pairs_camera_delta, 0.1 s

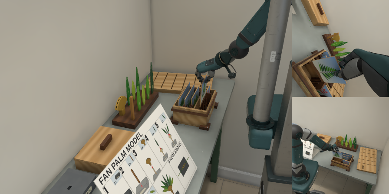R 262 -74 1331, 8 56 82, -97 -16 20, 0, tips 15 39 125, 21 55 125, 4 53 126. Base. Camera 833, -5 -87 -50

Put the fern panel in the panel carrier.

position x=+1 y=+2 z=+4 rotation rx=+0.0 ry=+0.2 rz=-0.2 grip=-1 thumb thumb_x=-1 thumb_y=+6 thumb_z=-2 index index_x=+0 index_y=-3 index_z=-1 middle middle_x=+0 middle_y=-3 middle_z=-2 | base forward=+0 left=+0 turn_left=+0.0
